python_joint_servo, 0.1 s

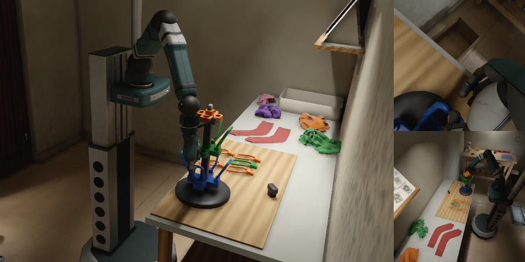R joints 40 44 99 28 51, 490 -318 1056, 12 52 -85, 5 -86 -51, 14, tips 17 26 107, 17 68 108, 6 43 74. Torso joints 848. Base. Camera 906 -1514 1727, -31 87 -39, 93 36 7
arm.servo_j([0.702, 0.772, 1.721, 0.489, 0.895])
arm.gripper.move(0.014)
arm.move_thumb(0.017, 0.026, 0.107)
arm.move_index(0.017, 0.068, 0.108)
arm.move_middle(0.006, 0.043, 0.074)
torso.move(0.848)
base.move(0.000, 0.000, 0.000)

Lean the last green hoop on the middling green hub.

arm.servo_j([0.656, 0.855, 1.524, 0.647, 0.654])
